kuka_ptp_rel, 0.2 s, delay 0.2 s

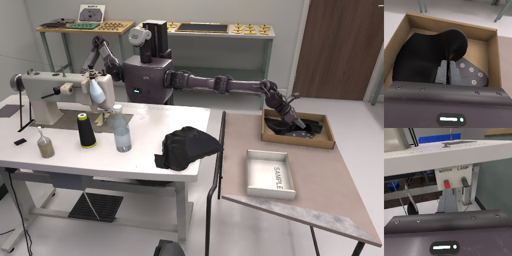R joints 55 140 -104 131 36 13 -94, 363 -504 688, 99 1 -14, 1 -100 0, 0. L joints 120 79 -87 21 -50 -56 -81, 270 962 751, -18 74 -64, 97 24 0, 6. Torso joints 310. Base. Camera 1618 838 1528, -80 -27 -54, -32 95 0

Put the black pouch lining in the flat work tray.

R: PTP_REL {A1 -0.02, A2 0.02, A3 0.04, A4 0.05, A5 -0.03, A6 -0.04, A7 -0.01}
R: GRIP(0.2)
L: PTP_REL {A1 -1.00, A2 -0.02, A3 0.26, A4 -0.34, A5 -0.66, A6 0.86, A7 0.97}
L: GRIP(7.0)
